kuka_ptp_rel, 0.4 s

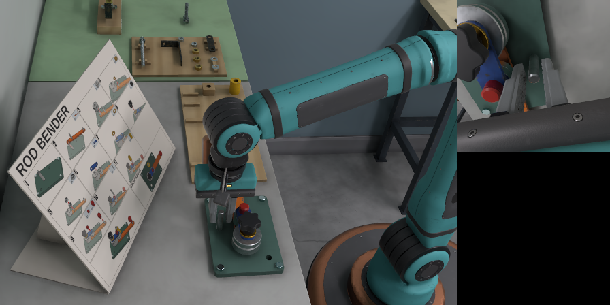R joints -25 -4 109 0 75 101, 555 236 52, 0 0 -100, 97 25 0, 21. Camera 517 1015 899, 4 -75 -66, -99 -12 9

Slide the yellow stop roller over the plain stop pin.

PTP_REL {A1 0.34, A2 -0.57, A3 -2.05, A4 -0.01, A5 2.66, A6 -0.58}
